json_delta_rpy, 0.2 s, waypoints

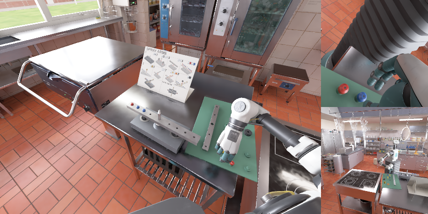R 249 -383 65, 0 1 -100, -66 75 0, 25, tips 15 27 125, 24 66 125, 6 67 125, -10 40 66, -21 39 60. Base. Head -17 44. Camera 70 -31 622, 69 -21 -69, -29 -96 0

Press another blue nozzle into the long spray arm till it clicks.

{"arm": {"position": {"x": 0.2, "y": 0.4, "z": 0.6}, "rotation": {"roll": -0.1, "pitch": 0.0, "yaw": -0.1}, "thumb": {"thumb_x": 0.3, "thumb_y": -0.3, "thumb_z": -0.4}, "index": {"index_x": -0.3, "index_y": -0.3, "index_z": -0.1}, "middle": {"middle_x": 0.0, "middle_y": 0.4, "middle_z": 0.0}, "ring": {"ring_x": 0.0, "ring_y": 0.1, "ring_z": 0.0}, "little": {"little_x": 0.2, "little_y": -0.1, "little_z": 0.0}}, "head": {"pan": 0.1, "tilt": 0.0}}
